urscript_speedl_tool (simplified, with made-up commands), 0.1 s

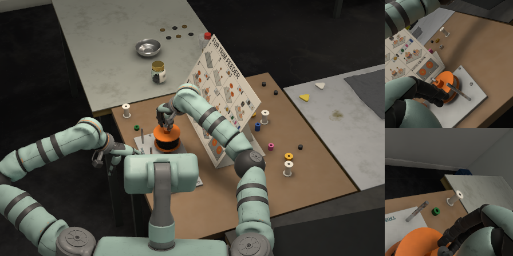R -89 1327 1436, -1 100 0, -66 0 75, 18, tips 13 22 104, 18 53 106, 3 53 106. L -201 1296 1209, 0 100 0, -91 0 -41, 81, tips 13 11 103, 18 -89 104, 4 -89 106. Base. Camera 1428, 0 68 73, 100 0 0

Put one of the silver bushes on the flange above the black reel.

right: speedl(in_tool([-0.001, -0.001, -0.046, 0.01, 0.00, -0.06]), a=5)
right: rq_move(176)
right: set_thumb([0.000, -0.034, 0.000])
right: set_index([0.000, 0.046, -0.001])
right: set_middle([0.000, 0.043, -0.001])
left: speedl(in_tool([0.000, 0.000, 0.000, 0.00, 0.00, 0.00]), a=5)
left: rq_move(0)
left: set_thumb([0.000, 0.000, 0.000])
left: set_index([0.000, 0.000, 0.000])
left: set_middle([0.000, 0.000, 0.000])
set_base([0.000, 0.000, 0.00])
